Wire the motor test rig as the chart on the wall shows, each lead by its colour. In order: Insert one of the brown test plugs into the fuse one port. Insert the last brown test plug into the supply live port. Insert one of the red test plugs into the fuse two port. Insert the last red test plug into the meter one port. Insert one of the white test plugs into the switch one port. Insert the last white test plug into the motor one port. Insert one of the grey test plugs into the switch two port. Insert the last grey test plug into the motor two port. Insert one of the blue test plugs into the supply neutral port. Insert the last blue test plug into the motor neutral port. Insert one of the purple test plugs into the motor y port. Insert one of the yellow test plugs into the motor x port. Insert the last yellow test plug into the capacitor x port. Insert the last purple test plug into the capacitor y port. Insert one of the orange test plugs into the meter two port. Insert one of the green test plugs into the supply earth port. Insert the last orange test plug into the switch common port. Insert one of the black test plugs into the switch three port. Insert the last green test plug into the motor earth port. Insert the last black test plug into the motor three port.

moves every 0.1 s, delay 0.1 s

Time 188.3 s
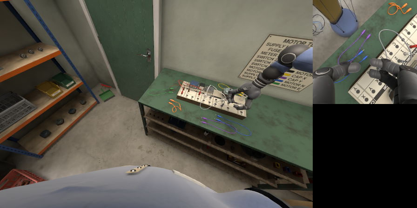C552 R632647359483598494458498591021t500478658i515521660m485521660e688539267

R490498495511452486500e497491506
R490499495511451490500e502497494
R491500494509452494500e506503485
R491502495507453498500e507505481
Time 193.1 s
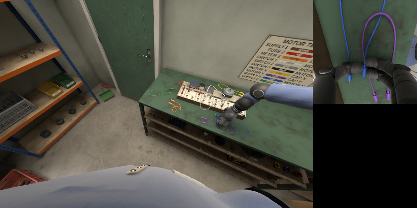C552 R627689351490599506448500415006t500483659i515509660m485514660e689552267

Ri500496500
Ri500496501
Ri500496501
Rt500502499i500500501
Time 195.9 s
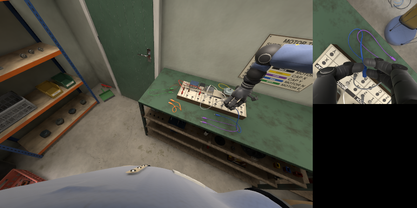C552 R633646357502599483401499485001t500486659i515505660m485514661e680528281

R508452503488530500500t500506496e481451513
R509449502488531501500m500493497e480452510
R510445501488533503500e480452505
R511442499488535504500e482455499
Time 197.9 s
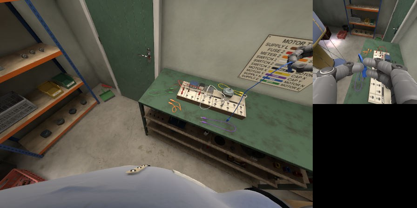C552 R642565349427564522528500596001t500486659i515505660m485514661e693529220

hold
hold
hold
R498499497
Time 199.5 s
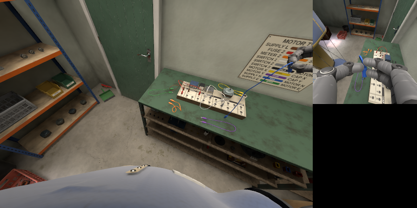C552 R642565349426564521528500596001t500486659i515505660m485514661e694530219

hold
hold
hold
hold
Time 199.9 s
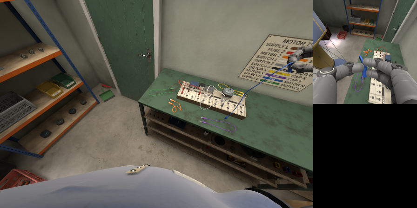C552 R642565349426564521528500596001t500486659i515505660m485514661e694530219

hold
hold
hold
hold
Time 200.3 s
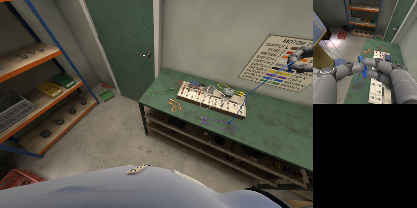C552 R642565349426564521528500596001t500486659i515505660m485514661e694530219

hold
hold
hold
hold
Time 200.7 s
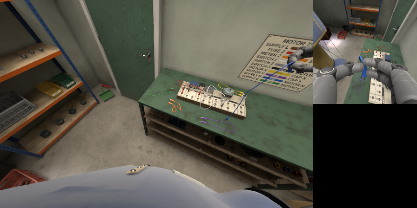C552 R642565349426564521528500596001t500486659i515505660m485514661e694530219

hold
hold
hold
hold
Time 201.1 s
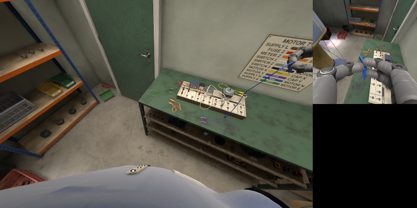C552 R642565349426564521528500596001t500486659i515505660m485514661e694530219

hold
hold
hold
hold
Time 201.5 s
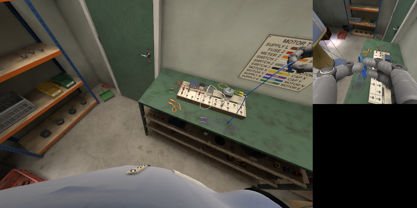C552 R642565349426564521528500596001t500486659i515505660m485514661e694530219

hold
hold
hold
hold
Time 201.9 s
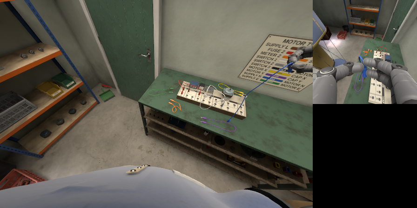C552 R642565349426564521528500596001t500486659i515505660m485514661e694530219

hold
hold
hold
hold
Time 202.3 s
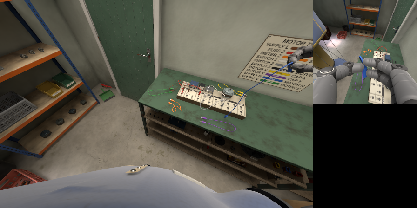C552 R642565349426564521528500596001t500486659i515505660m485514661e694530219

hold
hold
hold
hold
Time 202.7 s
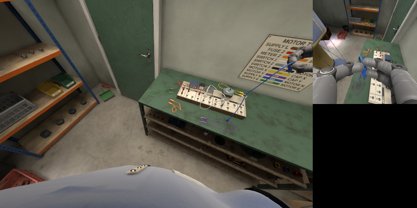C552 R642565349426564521528500596001t500486659i515505660m485514661e694530219

hold
hold
hold
hold
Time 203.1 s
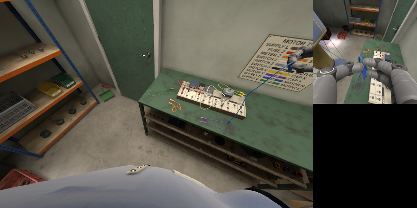C552 R642565349426564521528500596001t500486659i515505660m485514661e694530219

hold
hold
hold
hold
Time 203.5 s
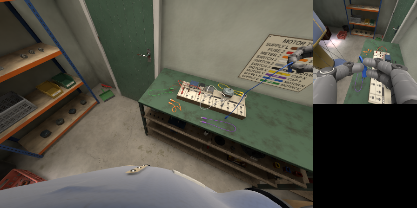C552 R642565349426564521528500596001t500486659i515505660m485514661e694530219

hold
hold
hold
hold
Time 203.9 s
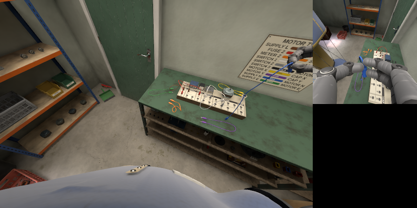C552 R642565349426564521528500596001t500486659i515505660m485514661e694530219

hold
hold
hold
hold
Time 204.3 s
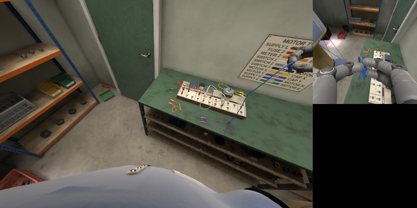C552 R642565349426564521528500596001t500486659i515505660m485514661e694530219

hold
hold
R495496501500500501500
R490492503501501503500
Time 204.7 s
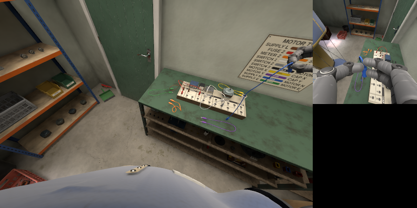C552 R642565349426564521528500596001t500486659i515505660m485514661e694530219

R484488505501501504500
R480485506501501504500
R473482510501501505500
R468482512501501506500
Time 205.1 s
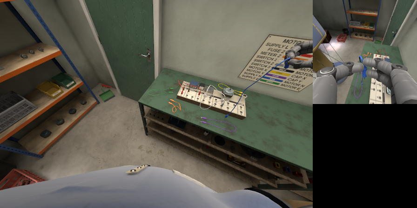C552 R635560352423559523529501596001t500486659i515505660m485514661e694530220

R462483515501501507500
R456485517501501507500
R451490520501501507500
R449494521501501507500
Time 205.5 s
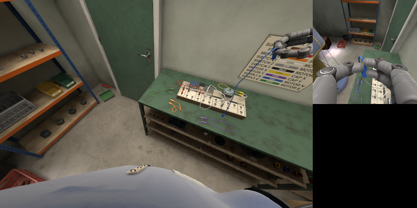C552 R617553360418552524530503595001t500486659i515505660m485514661e694530225

R462497514501501506500
R479498507
R488498503501501503500e500501499
R489499503t500506497i500497498m500494497
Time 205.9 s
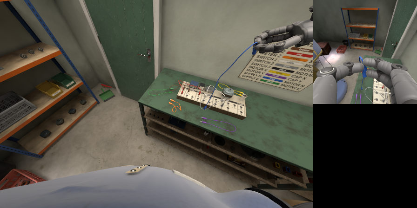C552 R604552366415547525530505595001t500486659i515505660m485514661e694529229

R488499503t500504498i500498499m500496498
R487500504501500501500t500503498
R487499504501500502500
R487499504i500498499
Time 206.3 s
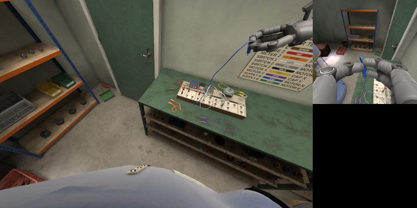C552 R599552368414545525530504595001t500486659i515505660m485514661e693529231

R488499503500501501500
R488499503500501501500
R488499503500500502500e501508506
R488499504e502515509
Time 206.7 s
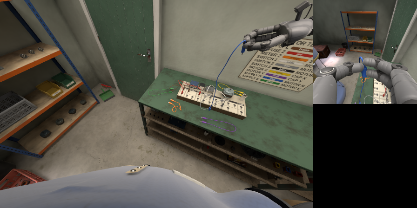C552 R594552370414543526531505595001t500486659i515505660m485514661e693530234

R488500505e503518510
R487500504501501501500e501517508
R487500503e501518508
R487499503500500501500e502518510
